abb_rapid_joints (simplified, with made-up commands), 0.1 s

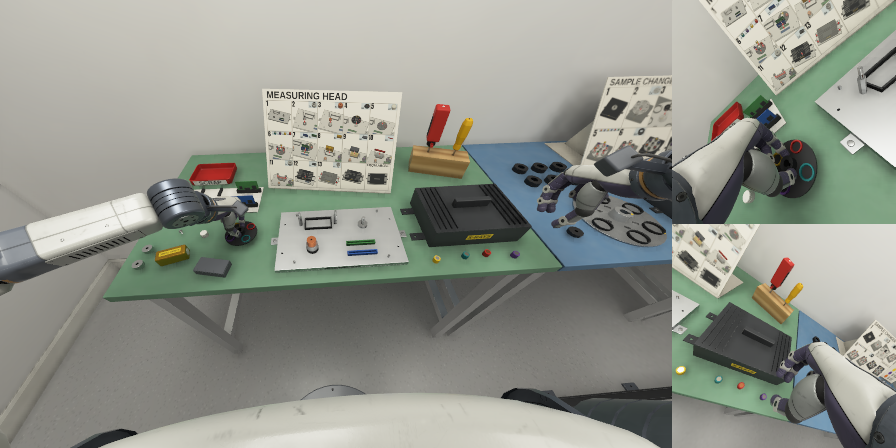R joints 95 105 -77 128 78 -75 37, 395 -455 190, 0 0 -100, 98 -21 0, 26, tips 15 26 124, 23 67 125, 6 67 125, -10 40 66, -21 39 60. L joints 77 61 -88 117 49 -62 59, 544 228 32, 0 0 -100, -99 13 0, 8, tips 15 -30 124, 16 -62 125, 6 -44 69, -9 -40 61, -21 -40 55. Torso joints 621. Base. Head -5 49. Camera 128 -6 509, 65 -5 -76, -8 -100 0
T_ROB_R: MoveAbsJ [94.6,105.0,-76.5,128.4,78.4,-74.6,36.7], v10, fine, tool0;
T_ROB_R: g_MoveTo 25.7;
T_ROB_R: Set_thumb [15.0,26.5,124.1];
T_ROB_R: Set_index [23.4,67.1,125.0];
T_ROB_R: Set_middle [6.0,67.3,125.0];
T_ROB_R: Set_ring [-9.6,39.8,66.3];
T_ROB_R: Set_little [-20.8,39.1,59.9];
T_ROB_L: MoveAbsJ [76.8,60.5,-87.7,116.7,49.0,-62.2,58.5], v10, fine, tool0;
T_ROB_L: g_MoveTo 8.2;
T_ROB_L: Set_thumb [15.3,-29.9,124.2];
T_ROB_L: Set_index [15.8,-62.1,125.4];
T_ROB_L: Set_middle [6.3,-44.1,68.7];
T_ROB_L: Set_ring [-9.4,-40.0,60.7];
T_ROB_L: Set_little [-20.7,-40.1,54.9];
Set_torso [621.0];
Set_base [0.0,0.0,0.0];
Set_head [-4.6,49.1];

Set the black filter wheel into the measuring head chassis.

T_ROB_R: MoveAbsJ [94.5,105.1,-76.8,128.5,78.2,-74.3,36.7], v20, fine, tool0;
T_ROB_R: g_MoveTo 25.6;
T_ROB_R: Set_thumb [15.1,26.4,124.1];
T_ROB_R: Set_index [23.9,66.6,125.5];
T_ROB_R: Set_middle [6.0,66.9,125.5];
T_ROB_R: Set_ring [-9.7,39.7,66.2];
T_ROB_R: Set_little [-20.6,39.1,60.1];
T_ROB_L: MoveAbsJ [79.1,60.8,-87.8,117.2,51.2,-63.4,57.9], v150, fine, tool0;
T_ROB_L: g_MoveTo 0.0;
T_ROB_L: Set_thumb [16.2,-41.4,121.3];
T_ROB_L: Set_index [17.3,-50.9,122.2];
T_ROB_L: Set_middle [6.3,-44.1,65.7];
T_ROB_L: Set_ring [-10.4,-40.0,57.8];
T_ROB_L: Set_little [-20.7,-40.1,52.9];
Set_torso [622.7];
